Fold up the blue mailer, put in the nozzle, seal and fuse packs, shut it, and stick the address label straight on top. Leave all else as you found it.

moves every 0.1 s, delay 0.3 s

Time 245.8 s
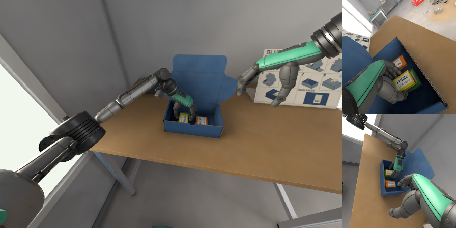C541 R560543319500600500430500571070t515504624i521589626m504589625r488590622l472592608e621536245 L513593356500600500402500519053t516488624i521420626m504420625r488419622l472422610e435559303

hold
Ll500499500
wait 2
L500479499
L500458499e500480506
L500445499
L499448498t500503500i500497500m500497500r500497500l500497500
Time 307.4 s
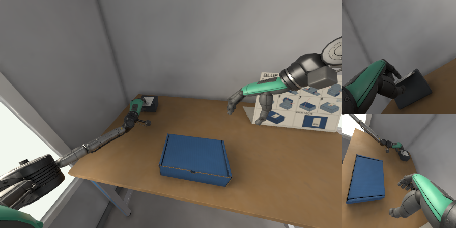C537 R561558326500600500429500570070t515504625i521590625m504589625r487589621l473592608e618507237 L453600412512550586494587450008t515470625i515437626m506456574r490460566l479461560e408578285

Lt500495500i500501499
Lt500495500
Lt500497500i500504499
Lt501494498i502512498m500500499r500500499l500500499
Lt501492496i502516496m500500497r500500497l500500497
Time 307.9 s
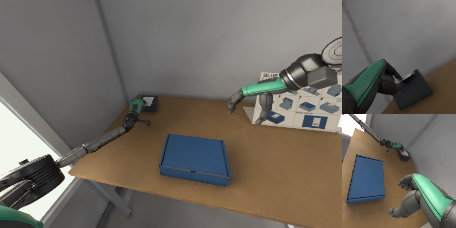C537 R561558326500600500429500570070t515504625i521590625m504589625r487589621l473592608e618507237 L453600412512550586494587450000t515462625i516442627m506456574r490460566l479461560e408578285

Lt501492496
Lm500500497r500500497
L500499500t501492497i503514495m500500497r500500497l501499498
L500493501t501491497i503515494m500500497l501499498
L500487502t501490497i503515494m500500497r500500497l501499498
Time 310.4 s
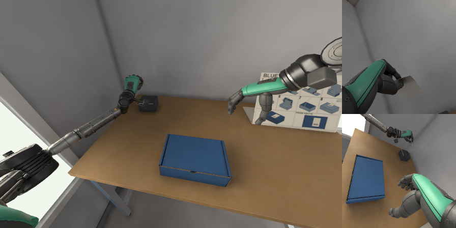C537 R561558326500600500429500570070t515504625i521590625m504589625r487589621l473592608e618507237 L453563415512534593495594466000t515458623i517448625m506455562r490457556l478458551e405570288

B448494500
B440494501
B437494501
B438494500
B443494500
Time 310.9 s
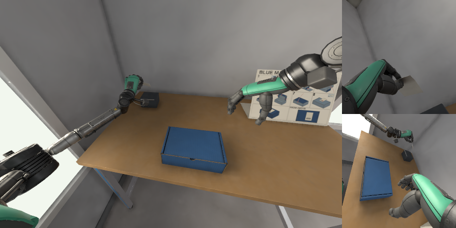C538 R561558326500600500429500570070t515504625i521590625m504589625r487589621l473592608e618507236 L453563415512534593495594466000t515458623i517448625m506455562r490457556l478458551e405570288

B451495500
Lt504488495 B463496500
B477497500
hold
hold
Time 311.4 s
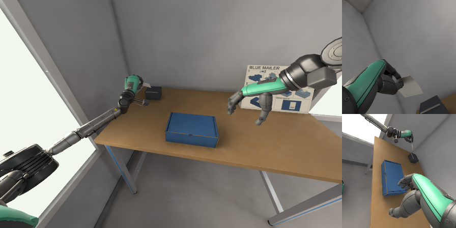C537 R561558326500600500429500570070t515504625i521590625m504589625r487589621l473592608e618507238 L453562416512534593495594467000t515458623i517448625m506455562r490457556l478458551e405570289

hold
hold
hold
hold
hold
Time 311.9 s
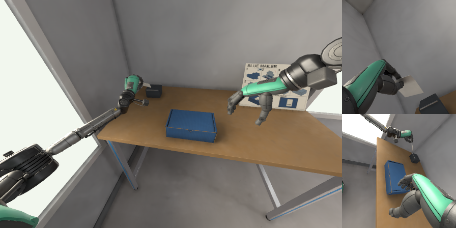C538 R561559326500600500429500570070t515504625i521590625m504589625r487589621l473592608e618507236 L453563415512534593495594466000t516459623i517448625m506455562r490457556l478458551e405570287

hold
hold
hold
R498506511500498500500i500498500m500498500r500498500l500498501 L517500485500500499500
R497514523500495500500t500506500i500493500m500493500r500492500l500493501 L535501472500500497500
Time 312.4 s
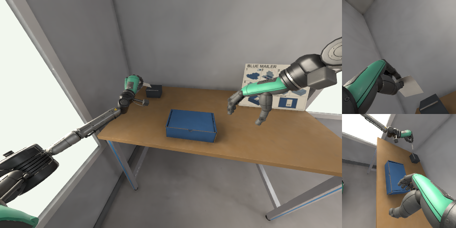C537 R561558326500600500429500570070t515504625i521590625m504589625r487589621l473592608e618507237 L453563415512534593495594466000t516459623i517448625m506455562r490457556l478458551e405570288

R496519529500494500500t500510500i500488500m500488500r500487500l500488501 L545503466499501497500
R497519530500494500500t500510500i500488500m500488500r500488500l500489500 L545503467499501497500e504509497
R496518530500494500500t500510500i500488500m500488500r500488500l500490499 L545502466499501497500e507509499
R496517529501494501500t500510500i500495500m500494500r500495500l500492500 L545502466500501497500e512511500
R496517529501494501500t500510500i500495500m500494500r500495500l499496500 L544502466500501497500e515514500
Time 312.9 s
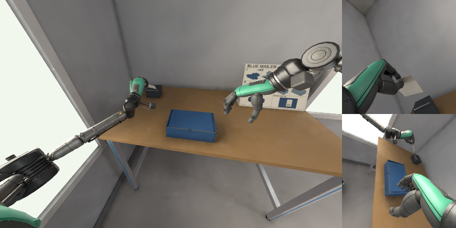C537 R560563333500600500425500567059t515509625i521583625m504583626r487582621l473584610e615507245 L464563407514534593498594466000t516459623i517448625m506455562r490457556l478458551e405573286

R497517529501494500500t500502499m500498499l499497500 L545502466499500497500t505488495e518515500
R496518529500494500500t501512497i500490498m500494498 L544502466499500496500e521515501
R496517529501494500500t500502500i500499500m500499500l500499500 L544501466500501496500e523515501
R496518529501494500500t501514497i500494498m500497499 L544502467500501497500e525515500
R497518529501494500500t499497501i500503501m500501501 L544501467499501497500e528515500
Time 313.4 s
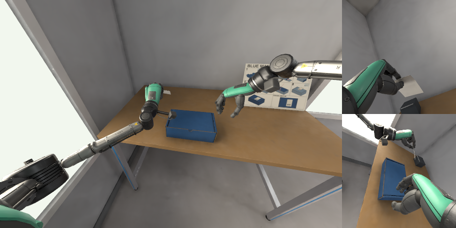C537 R558572349500600500418500558033t515523625i521572625m504571625r487571621l472573609e608513260 L487565390516534593502594465000t516459623i517448625m506455562r490457556l478458551e411579286

R497517529500495500500t499496501 L544501467499500497500e531514500
R497518529500495500500 L543503467500501497500
R496516527501495500500 L540504470500501497500
R497514523501495500500 L535507477499501498500
R498508514 L523515491498500499500
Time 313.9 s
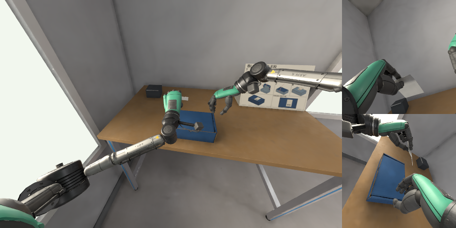C537 R557581364500600499413500549025t515528624i521568625m504568625r487570621l472572609e597522275 L510566372519534592508593464000t516459623i517449625m506455562r490457556l478458551e425587286

L510523505498500500500e508502500
L502527511498501500500
L501524510
L500521505
L500517499498500500500
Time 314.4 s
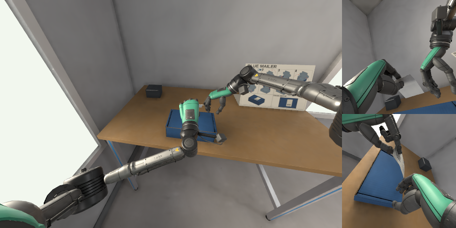C537 R555587373500600500410500543029t515524625i521569625m504569625r487570621l472572609e584531284 L525573364521535591510592462000t516459623i517449625m506455562r490457556l478458551e437592284

L499515495496501501500
L499513493495501501500
L498512492494501501500
L498512492493501501500
L498512493491502502500
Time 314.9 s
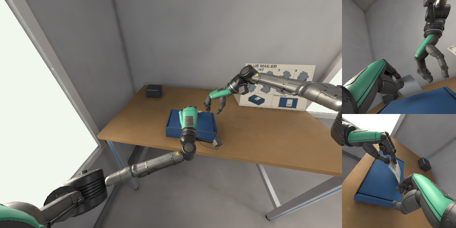C537 R555586373500600500410500543029t515524625i521569625m504569625r487570621l472572609e584530283 L525583366522539590509591459000t516459623i517449625m506455562r490457556l478458551e437593283

L499512494490502502500
L499513495488502502500e495499500
L499512496488502502500
L500507498492502502500t504488496i501512495
L500503499
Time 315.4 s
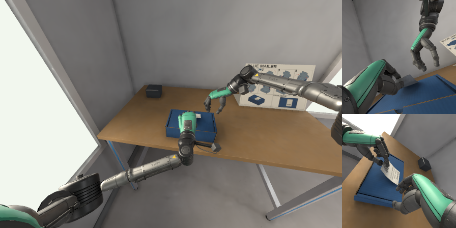C537 R555586373500600500410500543029t515524625i521569625m504569625r487570621l472572609e584530283 L525590362523551583506584446000t516459623i517449625m506455562r490457556l478458551e434595280

hold
hold
hold
R477502503
R454504506
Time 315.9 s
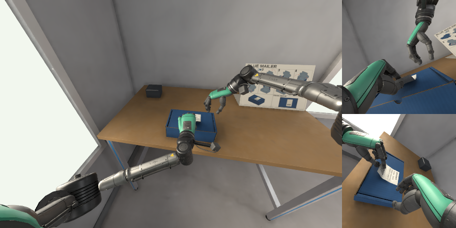C537 R555586373500600500410500543029t515524625i521569625m504569625r487570621l472572609e584530283 L524594361524561576503578437000t516459624i517449625m506455562r490457556l478458551e433594281

R440506508
R445507508
R462515505
R481522502
R495517500
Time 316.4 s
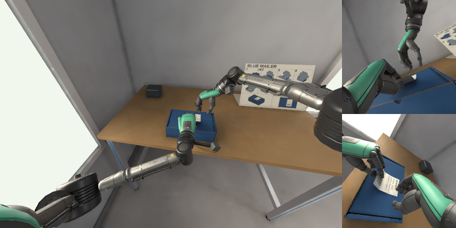C537 R541588375500600500410500543030t515524625i521569625m504569625r487570621l472572609e576531287 L524594361524561576503578437000t516459624i517449625m506455562r490457556l478458551e433594281

hold
hold
hold
R500500500
R500502500
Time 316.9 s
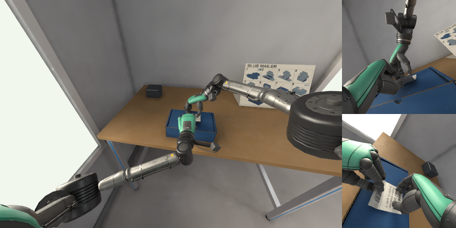C537 R530595377500600500410500543030t515524625i521569625m504569625r487570621l472572609e569535289 L524594361524561576503578437000t516459624i517449625m506455562r490457556l478458551e433594281

R500505500
R500506500m500501500
R500507500
hold
hold
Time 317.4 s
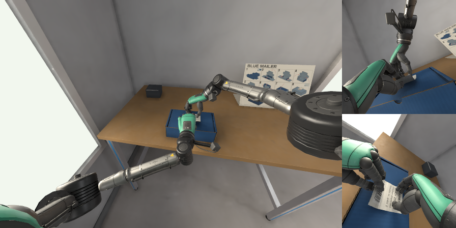C537 R530595377500600500410500543030t515524625i521569625m504568625r487570621l472572609e569536289 L524594361524561576503578437000t516459624i517449625m506455562r490457556l478458551e433594281

hold
Rm499502501
hold
Rt500501499
Rm500503501
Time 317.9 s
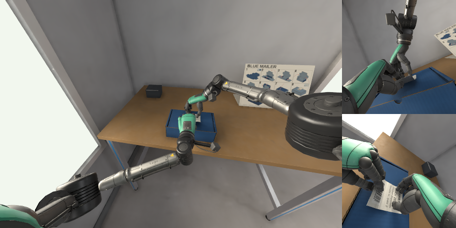C537 R530595377500600501410500543030t515524625i521569625m504568625r487570621l472572609e569536289 L524594361524560576503578437000t516459624i517449625m506455562r490457556l478458551e433594281

hold
Ri501501501m500503502 Lt503491497i501509497
Rm500502501 L500499500t501497499i500503499
Rt501505500i500498500m500500501 L500498501t500501500i500499500
Rt500500501i500501500m500502501 L500497501t500501500i500498500
Rt500499501 L500497501t501502500i500498500
Ri500502500m500503501 L500497501t500502500i499497500
R501507499t499496500i500502500m500503501 L500497501t500506500i499493500m500500502r500501501l500501501
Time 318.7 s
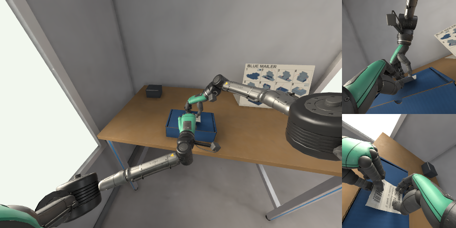C537 R530595377499600501410499543028t515525624i521568625m504568625r487570621l472572609e569536289 L524594361524560576503578437000t516460624i517448625m506455562r490457556l478458551e433594281

Rm500504501 L500497500t499512500i498489500r500501502l500500503
Rt499495501i500503501 L500497498t499512499i499490500m500501507r500502506l500501504
Rt499495501m500504502 L498496488t499510499m500501504r500501504l501503504
Ri499503501m500505502 L496494477t500507499m500501507r500503504l501502505
Rt498496501i499503501m500504502 L492492472m500500505r500502504l501501503
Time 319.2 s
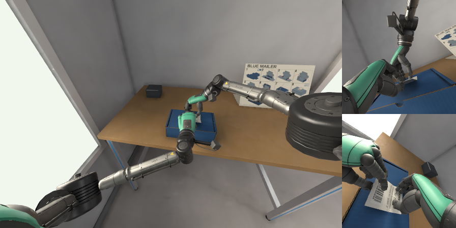C537 R530595377500600501410499543026t515527624i521568625m504568624r487570621l472572609e569536289 L524592362523561576503578437004t515467624i516442625m506455564r490458557l478459552e433594281

Rt497498501 L487489473m500500505
R502507500 L475481478t501500500l500500502e474496494
Rt498501500i500501500 L463473485m500500502r500499501e464489496
Rm500501501 L456468490t500497501r500499501e459485496
Rt498501499i500500499 L454467491t500497501r500499501e458482494
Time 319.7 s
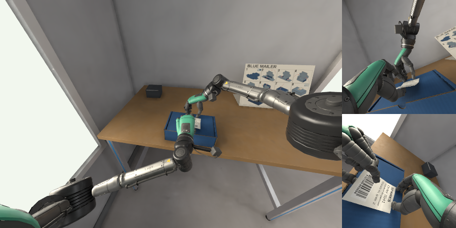C537 R530595377500600501410499543034t515521625i521570626m504571625r487570621l472572609e569536289 L521589353524560576503578438017t515478623i515435625m506456572r490461564l479461558e429595278

R501507500t498502499m500500501 L454467490t500496501e458479493
Ri500499500 L458469491e460476492
Rt500503499 L473480494t500497500r500500501e474483494
Rt501511498i500496500m500498500 Le490492498
Rt502518496i500492498m500496499 L499500501
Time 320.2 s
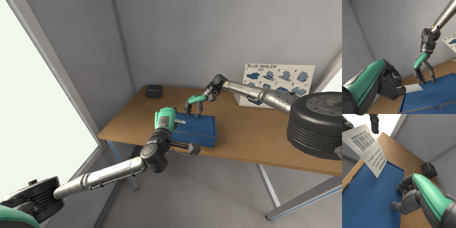C537 R530595377500600501410500543033t514522625i520570625m504571625r487570621l472572609e569536289 L500574346524560576503578437014t515475625i515435625m507457574r490460565l478461560e409588275

R502508499t501499501i501500500m500499500
Rm500500501 Lt499500500
hold
Rt499492501i500504501m500501501
Rt499492501m500501501
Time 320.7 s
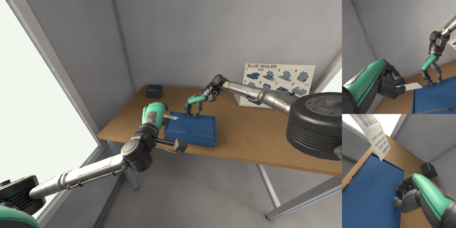C537 R530595377499600501410499543018t515535622i521567625m504568624r487570621l472572609e569536289 L493569344524560576503578437011t515472625i515435625m507457574r490460566l478461560e402583273

Rt499492501 L501501502
Rt499492501i500503501
hold
Rt500493501i500504501m500501502 Lt500500499
hold
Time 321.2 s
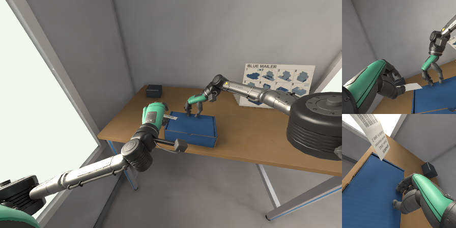C537 R530595377500600501410499543027t515527624i521568625m504569625r487570621l472572609e569536289 L493569344524560576503578437011t515472625i515435625m507457574r490460566l478461560e402583274

hold
hold
hold
Rt500498500m500502501
Rt500499500 Lt501501501
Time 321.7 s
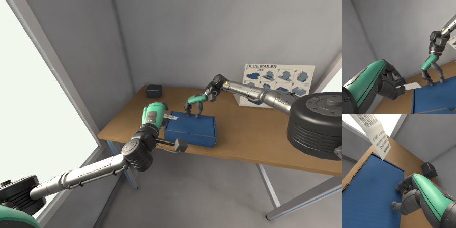C537 R530595377500600501410499543032t515522624i521569626m504569625r487570621l472572609e570536289 L493569344524560576503578437011t515472624i515435625m507457574r490460566l478461560e402583274

hold
R502501499t500500501 L501501502
R503484499i500502500 L503502503
R507473498t500502500 L509503505
R515477493500501500500t500503499i500498499m500499499 L518505509
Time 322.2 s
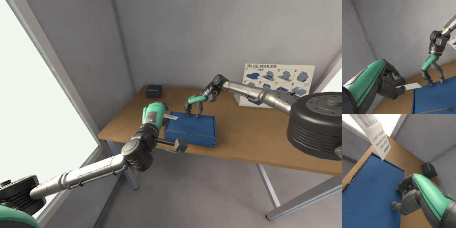C537 R530595377500600501410499543033t515522624i521570626m504569625r487570621l472572609e570536289 L493569344524560576503578437012t515473624i515435625m507457574r490460566l478461560e402583274

R522491488 L526508513
R526498487500501500500i500498500 L530510515t500499500
R526499489499501500500m500499500 L530510516
R525499489499501500500 L529510516e529506512
R524498488500501500500 L528510515t499500500e528504512
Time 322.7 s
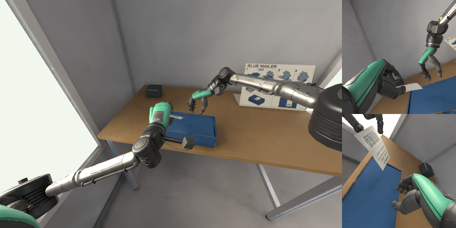C537 R536587374500600501410500544031t515524624i521570625m504570625r487570621l472572609e578530286 L500571348524561576503578437012t515473625i515435625m507457574r490460566l478461560e409587276

R524498488500501500500 L528509515e528503510
R524498489500501500500 L527510514e527503508
R520499491499501500500 L523510512499500500500
R514500493 L516512509498500500500
L508513505496500501500
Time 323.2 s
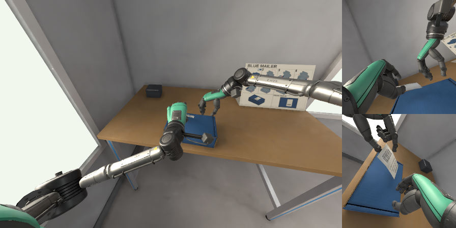C537 R548587368500600501411500546030t515524624i521569626m504569625r487570621l472572609e590527280 L515576356523561576503578437011t515472625i515435625m507457574r490460566l478461560e424590282

L502514501494500501500t500500499
L499514498491500502500
R500500500 L499513498489500502500
L500511498489500503500
L500509499489500503500
